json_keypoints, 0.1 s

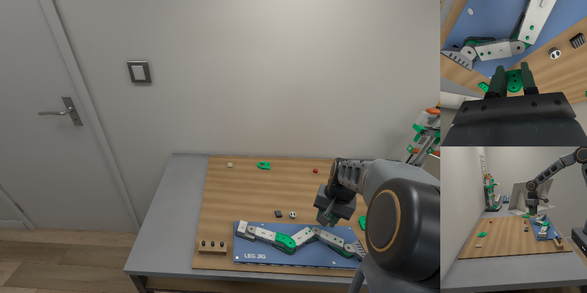R 433 -133 88, 0 0 -100, 47 88 0, 28. Base. Camera 28 172 622, 82 6 -57, 7 -100 0
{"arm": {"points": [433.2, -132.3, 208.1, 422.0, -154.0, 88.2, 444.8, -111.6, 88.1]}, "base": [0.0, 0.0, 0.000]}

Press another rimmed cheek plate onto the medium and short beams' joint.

{"arm": {"points": [414.9, -97.7, 207.1, 406.8, -104.3, 87.1, 421.0, -89.9, 87.1]}}
